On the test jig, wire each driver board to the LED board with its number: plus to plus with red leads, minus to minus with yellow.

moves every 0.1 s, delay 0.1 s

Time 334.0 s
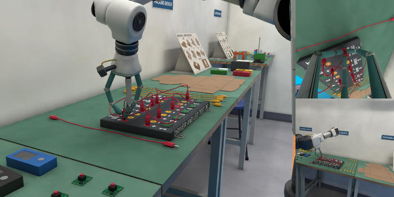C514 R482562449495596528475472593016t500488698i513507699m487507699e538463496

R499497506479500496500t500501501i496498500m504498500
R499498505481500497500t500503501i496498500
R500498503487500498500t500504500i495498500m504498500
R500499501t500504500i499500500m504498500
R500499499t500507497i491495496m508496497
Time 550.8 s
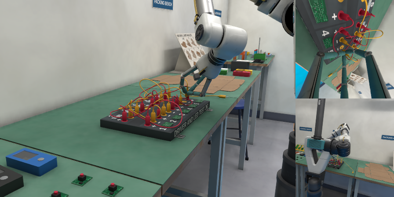C514 R538558502470568567472427562002t500496697i509503698m491503698e552447518

R496502507
R497503506
R498503503t500502499
R499503501
R500503499t500505499i488495496m513495496
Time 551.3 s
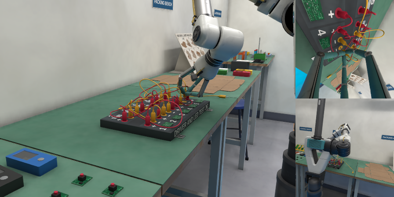C514 R536559505470568567472427562002t500496697i509503698m491503698e552447520

R501504499
R501505498
R501505499t500505498i487494495m514495495
Rt500505498
Rt500505498i486494495
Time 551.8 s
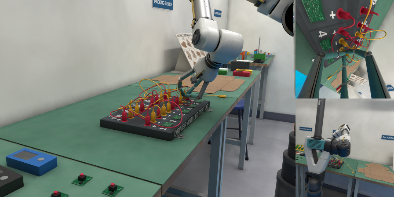C514 R536561505470568567472427562002t500498697i509504698m492503699e551449519

R500501499
hold
hold
hold
R501501499t500506498i485493494m516493494
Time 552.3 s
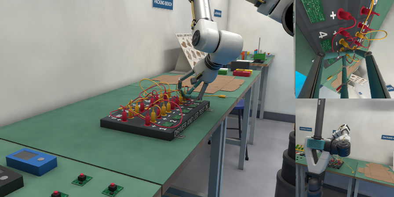C514 R536562505470568567472427562002t500498697i509504698m492503699e551449519

R501503498t500507498i483492494m517492493
R501504498t500507497i483492493
R501505498t500507497i483491493
Rm518491492
hold
